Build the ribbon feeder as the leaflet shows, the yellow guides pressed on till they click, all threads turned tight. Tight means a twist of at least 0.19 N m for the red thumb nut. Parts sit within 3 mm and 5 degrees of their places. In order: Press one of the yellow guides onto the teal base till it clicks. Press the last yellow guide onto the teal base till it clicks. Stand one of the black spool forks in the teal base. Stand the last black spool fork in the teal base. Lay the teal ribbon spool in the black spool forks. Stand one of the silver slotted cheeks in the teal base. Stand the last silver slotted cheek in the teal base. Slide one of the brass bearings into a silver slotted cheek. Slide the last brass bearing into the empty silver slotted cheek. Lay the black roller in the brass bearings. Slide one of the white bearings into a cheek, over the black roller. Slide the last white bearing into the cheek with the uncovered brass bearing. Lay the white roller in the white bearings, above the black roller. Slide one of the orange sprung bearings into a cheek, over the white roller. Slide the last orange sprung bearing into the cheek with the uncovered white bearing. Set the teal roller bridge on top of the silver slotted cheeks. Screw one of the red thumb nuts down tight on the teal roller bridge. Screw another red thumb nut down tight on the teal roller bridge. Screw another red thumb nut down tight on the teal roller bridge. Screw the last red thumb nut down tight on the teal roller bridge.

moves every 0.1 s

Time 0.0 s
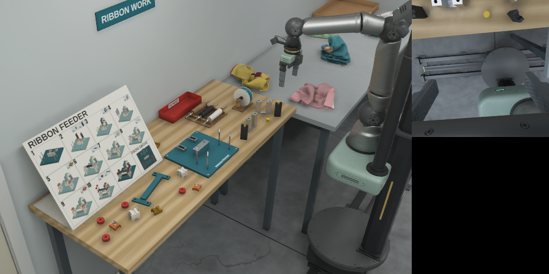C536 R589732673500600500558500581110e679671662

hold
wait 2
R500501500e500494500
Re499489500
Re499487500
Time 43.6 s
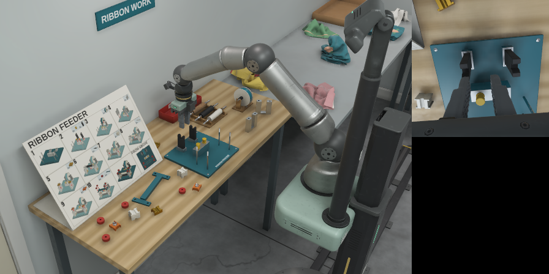C536 R481765637501600501559498581025e545666587

R532491544499500500503e515495520
R535499548
R536500548
R535500548
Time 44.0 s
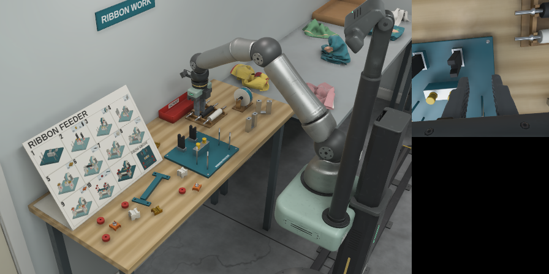C536 R499763660501600500559499581028e552665597

R535500548500500500505
R535500548
R535500548
R535501548
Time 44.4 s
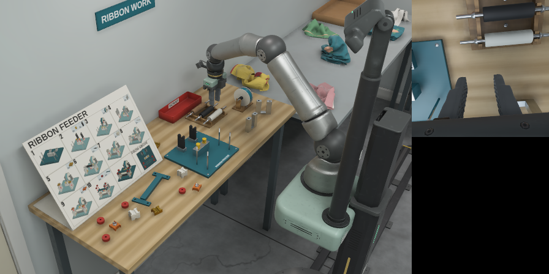C536 R515763681501600500559500581033e558668609

R535501548500500500505
R535500548
R535500548
R535500548
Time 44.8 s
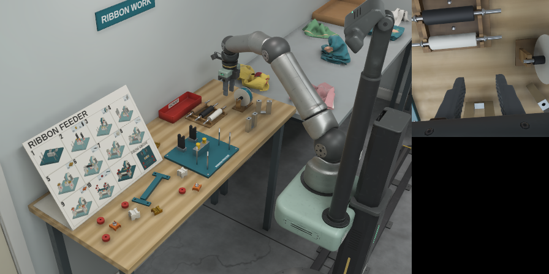C536 R531763702501600500558500581038e564675621

R535500548500500501505
R535501548
R533502545
R524510533
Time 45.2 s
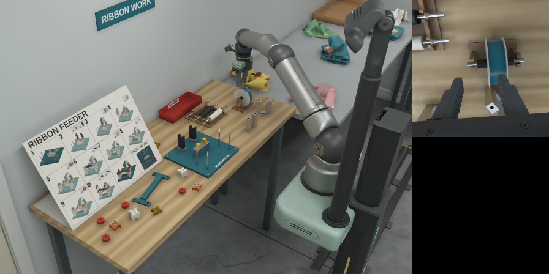C536 R547764722500600499558501581043e572688636

R515517520
R506512509
R502504502
hold
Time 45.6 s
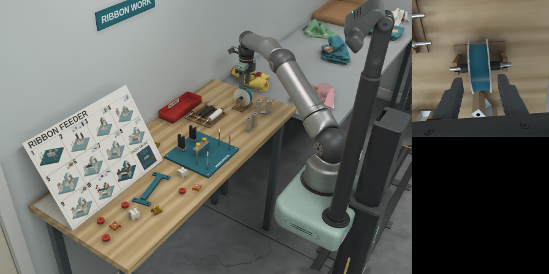C536 R550768725500600500558501581043e575695640

hold
R499510500
R500521500
R500525500
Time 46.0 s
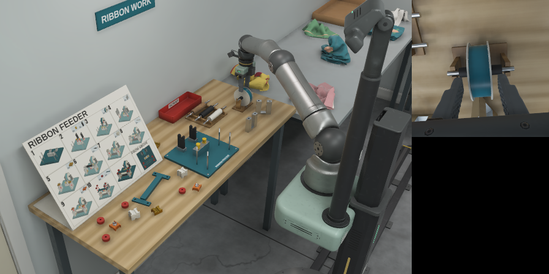C536 R550774725500600500558500581043e574696640

R500522500
R500513500
hold
hold
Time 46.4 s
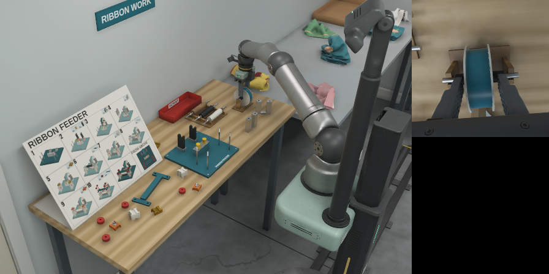C536 R550779725500600500558500581043e574698641

R500500500500500500492
hold
R500500499500500500490
hold
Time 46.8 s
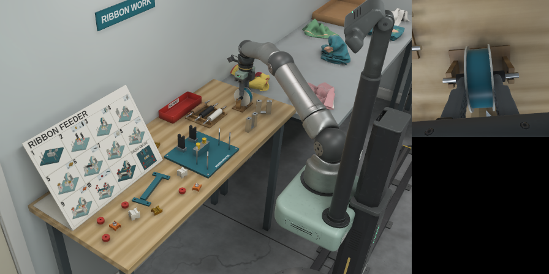C536 R550779725500600500558500581029e574698641

R500500500
hold
R500500500500500500495
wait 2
R500484500
R499467499
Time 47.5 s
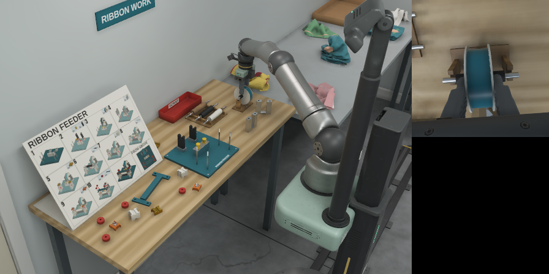C536 R549774725500600500558500581030e574697641

R497450496
R492443490
R481451475e489466476
R470467460e483461466
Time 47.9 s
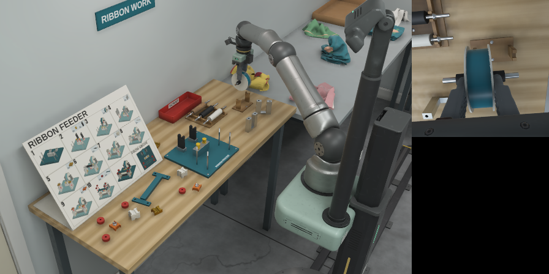C536 R543753717499600500558500581030e572685634

R464484451500500499500
R463495449
R461499448
R461500448
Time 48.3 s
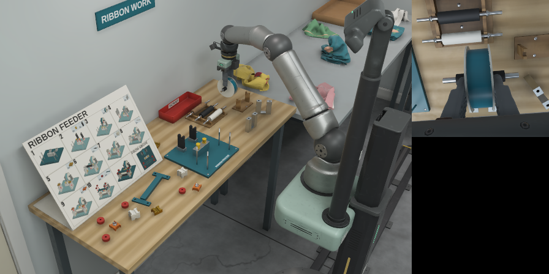C536 R525750695500600500558500581030e565670618

R462499448
R461499448
R461500447
R462500447
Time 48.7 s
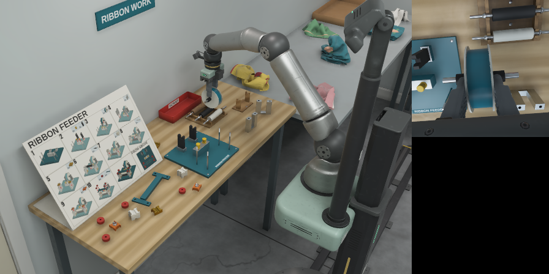C536 R508750671500600500558500581030e559663604

R462499448
R461500448
R462504450
R466511454
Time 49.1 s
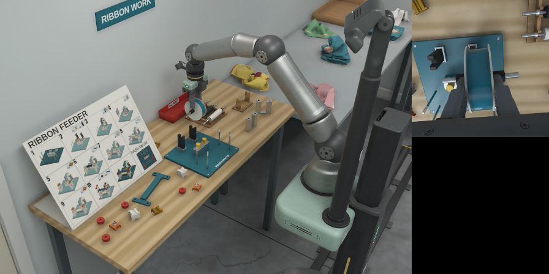C536 R490752649500600500558500581030e554661593

R475523466
R483532478
R491534489
R497529495
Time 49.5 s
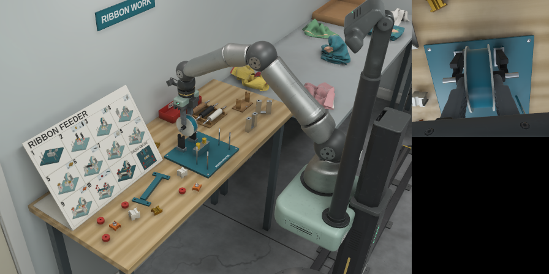C536 R484765640500600500558500581030e547665590

R500516499
hold
hold
R500499500
R500500500
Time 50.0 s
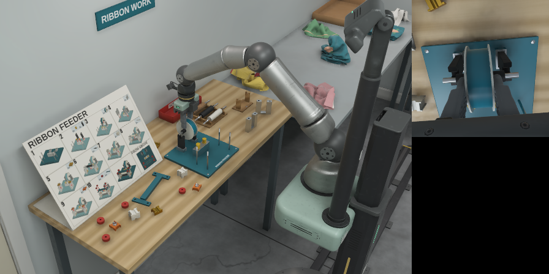C536 R484768640500600500558500581030e546666591

R500502500
R500504500500500501500
R500505500
R500506500
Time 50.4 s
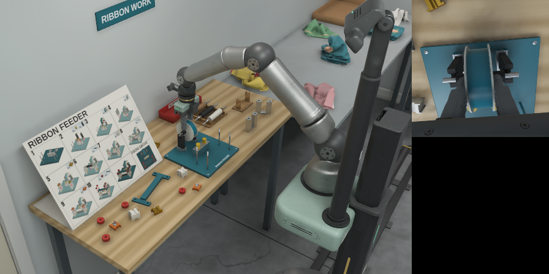C536 R484770640499600500558500581030e546667591

R500507500
R500506500
R500505500
R500505500
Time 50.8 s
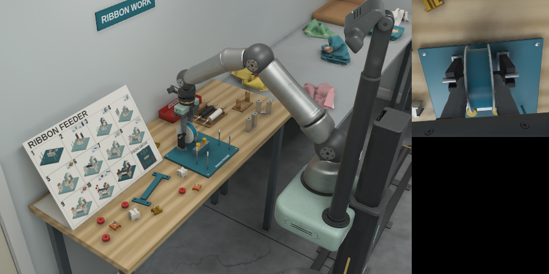C536 R483773640499600500558500581030e545668592

R500503500
hold
hold
R500500500500500500510
hold
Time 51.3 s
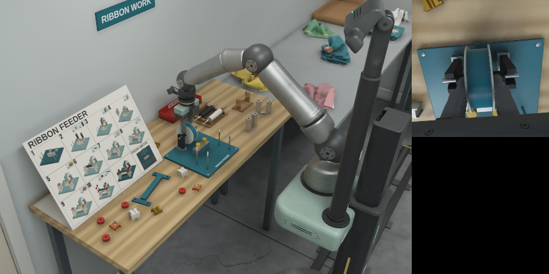C536 R484773640499600500558500581038e545668592

hold
hold
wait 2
R500486500
R501470501
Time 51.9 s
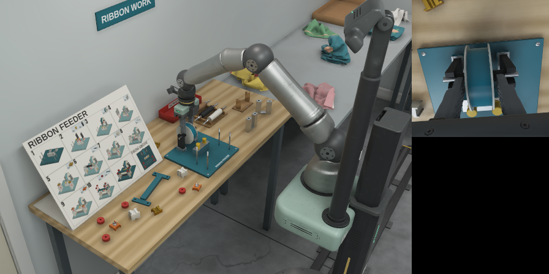C536 R483771640499600500558500581040e546667591

R506455504500502500500e513484491
R512448510500504500507
R525456520500508500500
R539471532500512499506
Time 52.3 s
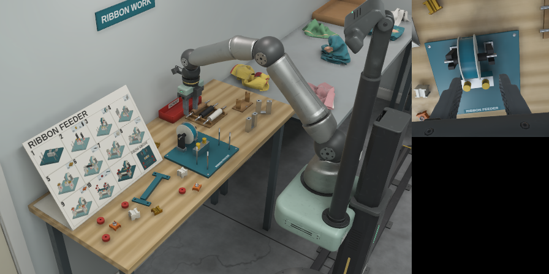C536 R490751645499600500564500577047e553659589

R545487537500514499500
R547497538500515500506
R548500540500516500500
R548500540500516500506
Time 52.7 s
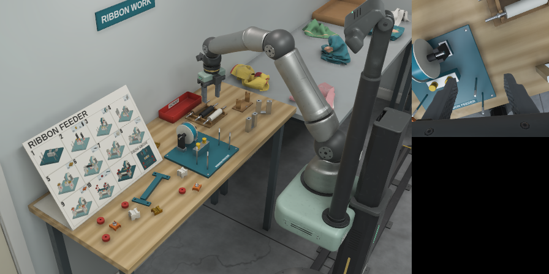C536 R511747662499600500580500560059e562656594

R549500539500516500500
R549500539500516500506
R548500540500516500500
R547500539500515499506
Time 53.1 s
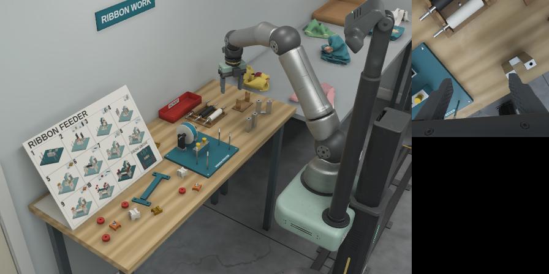C536 R533747679499600500592501538071e567657601

R549500539500515499500
R548501539500516500506
R548501539500516500500
R546503538500515500504
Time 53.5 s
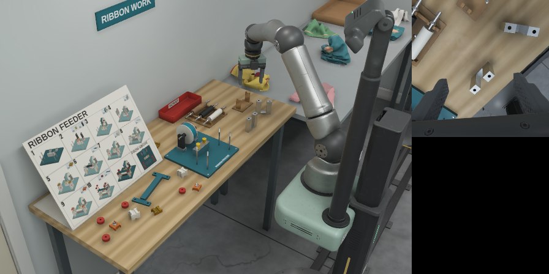C536 R555747696500600500599500515083e573661612

R541512534500514500500
R535522528500511500500
R523530519500507500500e500518520
R513535511501504500500
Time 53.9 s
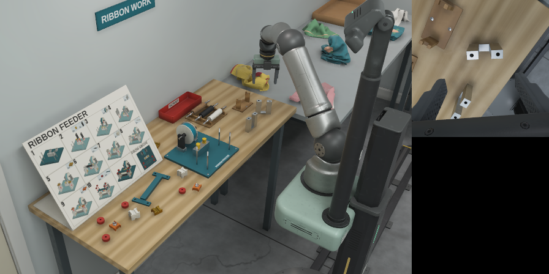C536 R571756708499600499600500498087e576669623

R505536505501502499500
R502535501
R500532500
R500527500
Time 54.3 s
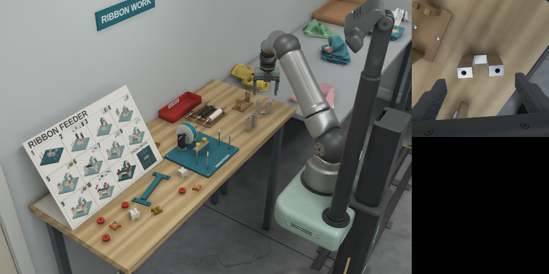C536 R572772709500600500600500496087e574675628

R501515500
R500505500
hold
hold
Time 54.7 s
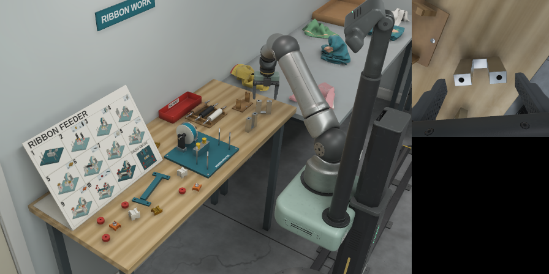C536 R573776709500600500600500496087e574676629

R500507500
R500516500500501500500
R500520500
R500517500500501500500
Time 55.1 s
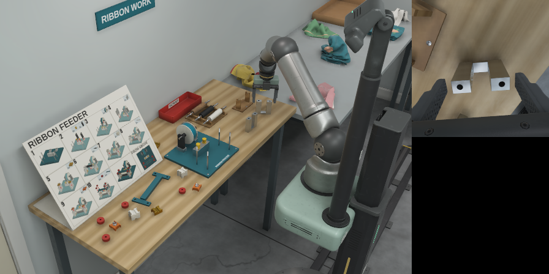C536 R573782710500600500600500495087e573679630

R500510500
hold
hold
R500500500500500500491
R500500500
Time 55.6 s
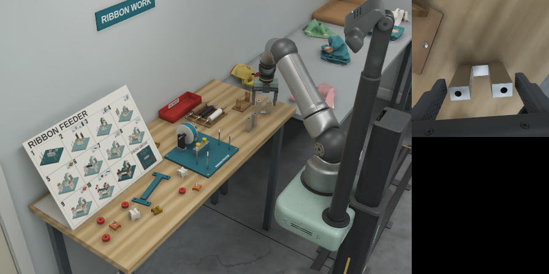C536 R573784709500600500600500494087e573680631

hold
hold
R500500500500500500487
hold
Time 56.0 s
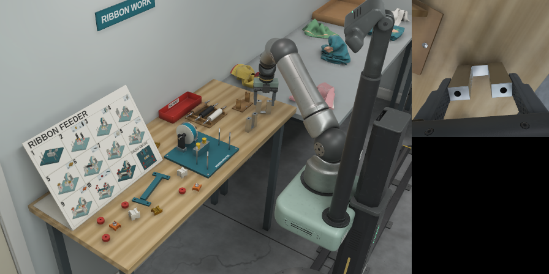C536 R573784709500600500600500494071e573680631

hold
hold
R500500500500500501493
hold
hold
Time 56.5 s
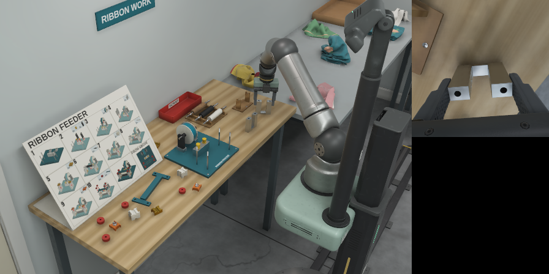C536 R573784709500600500600500494072e573680631

R500486500
R499471498500501500500
R494457490500502500500
R487452481500504500500
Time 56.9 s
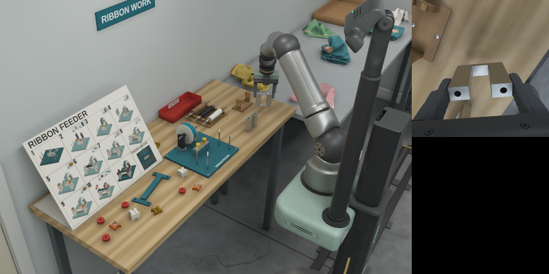C536 R571770707500600500600500492072e574674627

R479460468500507500500
R473474458500509499500
R468484452500510499500
R467489450499511500500
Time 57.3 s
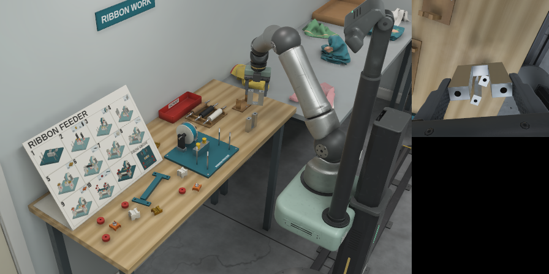C536 R557759688500600501597500478072e569661610

R468492450499511500500e490482461
R468492451500511500500
R467492450500511500500
R468491450499511500500
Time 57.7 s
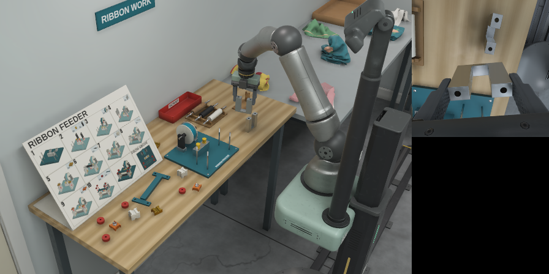C536 R543756666500600500592500461072e566653593

R467492451499511500500
R467492450500511500500
R468492450500511500500
R470494453500510500500
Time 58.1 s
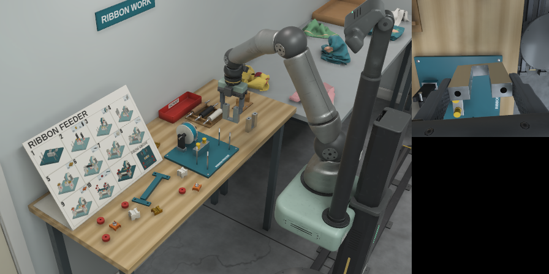C536 R528752644500600500584500446072e567648578

R478506468500507500500
R488516484499504500500
R496513494
hold
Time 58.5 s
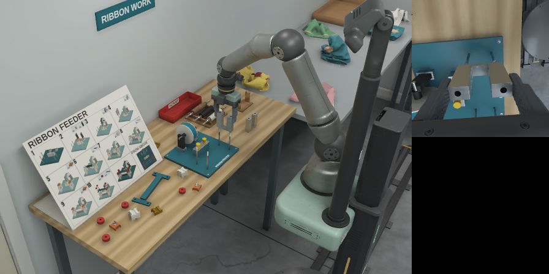C536 R523757637501600500581499442072e564648574

hold
hold
hold
hold
R499502500
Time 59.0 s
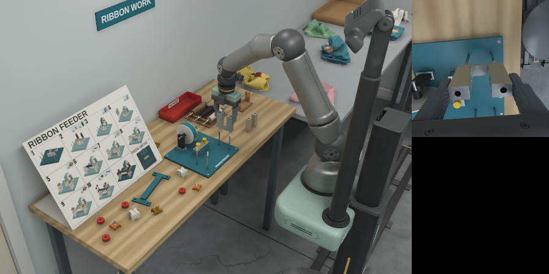C536 R523757637500600500581500442072e564648574

R499504500
R500506501499500499500
R500508501
R500513500500500500500
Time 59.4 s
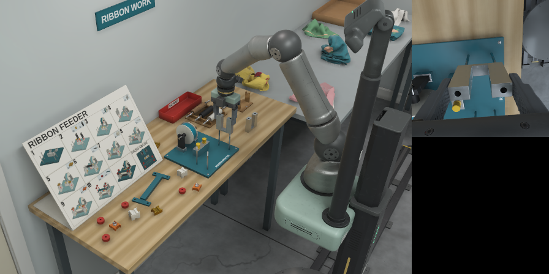C536 R523761637501600499581498442072e562650575

R500519499
R500522500
R500522500
R500522500
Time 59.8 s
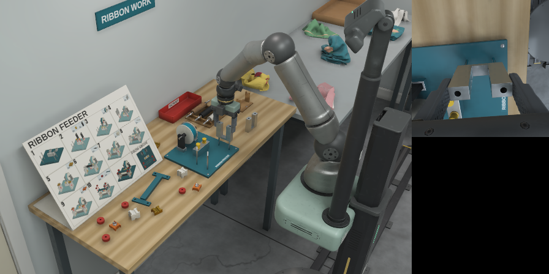C536 R523770637501600499581499442072e558653578

R500522500
R500522500
R500521500
R500515500
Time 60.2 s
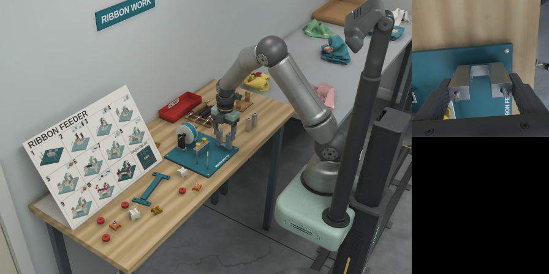C536 R523780637501600499581499442072e553657581

R500507500
R500502500
hold
hold
R500501500500500500510
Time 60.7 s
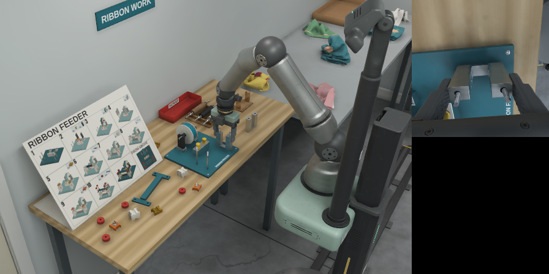C536 R523781637501600499581499442072e552658582

hold
hold
hold
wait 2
R500484500
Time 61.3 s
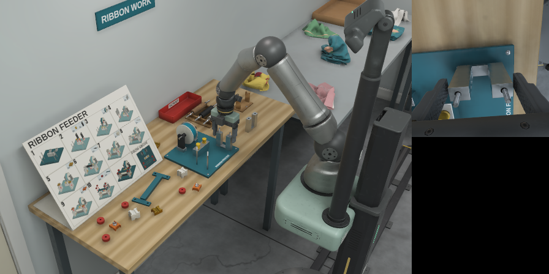C536 R523781637501600499581499442082e552658582

R502470502500498500500
R511471514500485500500
R521480528500470500503
R528493536500462500500e516498523
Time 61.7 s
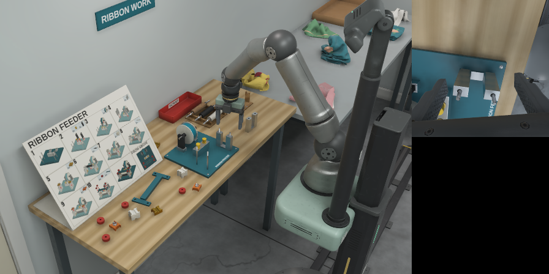C536 R528770643501600499593499463085e560653583

R531503538500458501500e512503529
R531508540500456501500e513505533
R531508541500455500500e516506535
R531508540500456500500e517508535
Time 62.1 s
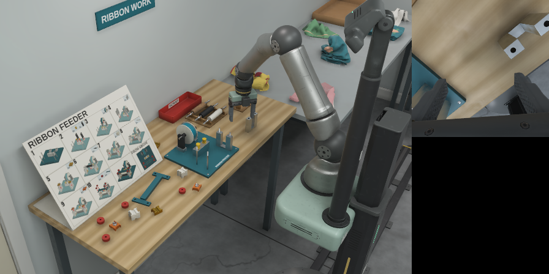C536 R544773663500600499593500536085e567655597

R530508539500457500503
R527507534501462500500
R522506528501469501500
R512503516500482500500
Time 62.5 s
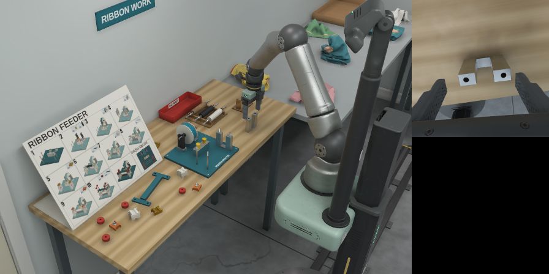C536 R555776676500600500563500578088e575658610

R503501505
hold
hold
hold
hold
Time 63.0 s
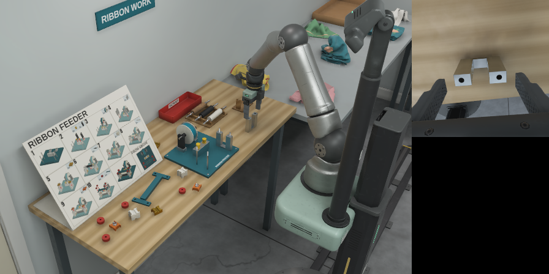C536 R555776677500600500561500579088e575659611

R500508500
R500516500
R500519500
R500517500
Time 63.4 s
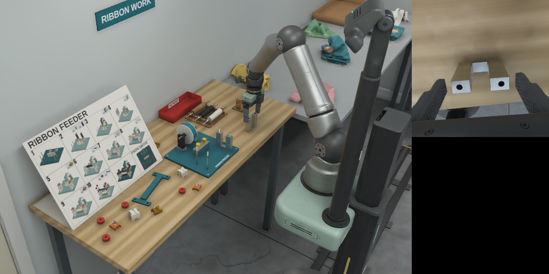C536 R555782677501600500561500579088e574661613

R500511500
hold
hold
R500499500500500501490
